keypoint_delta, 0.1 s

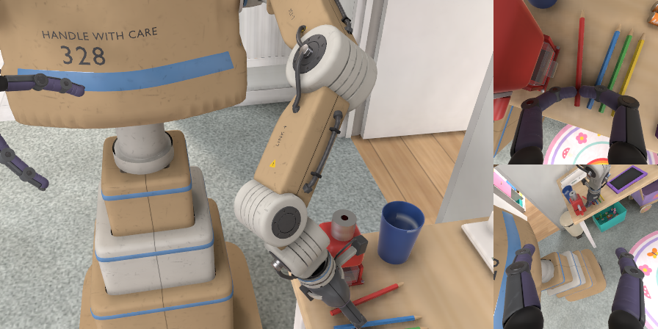R -258 408 564, 75 64 14, -17 40 -90, 126, tips 0 -74 146, 0 74 147. L 164 725 508, 40 89 20, 52 -5 -85, 3, tips 0 13 130, 0 -6 130. Camera 737, 0 63 77, 100 0 0

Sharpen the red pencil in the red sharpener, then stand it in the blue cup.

R500500500500500501500500500 L501474500497501505501500497t500497499i500504499
